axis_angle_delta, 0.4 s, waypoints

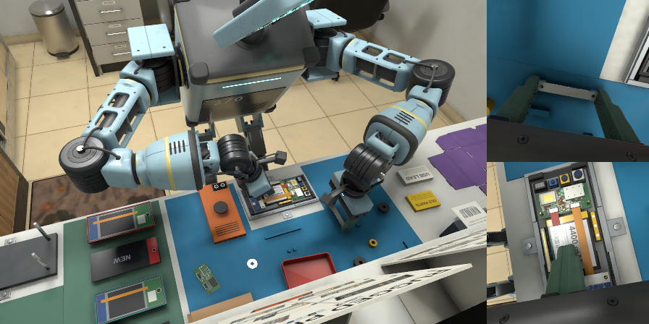R 418 -21 32, -2 50 -86, 100 3 0, 0. L 531 134 17, 0 -1 -100, -100 -2 0, 70. Base. Camera 882 -269 770, -60 22 -77, 30 95 4

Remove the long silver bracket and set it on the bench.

right position: -0.1 0.4 -1.1; rotation: -0.34 0.89 0.31 0.4; gripper: 0.1
left position: 0.1 0.0 -0.5; rotation: -0.59 -0.74 0.33 0.1; gripper: 6.0
base: 0.0 0.0 0.0
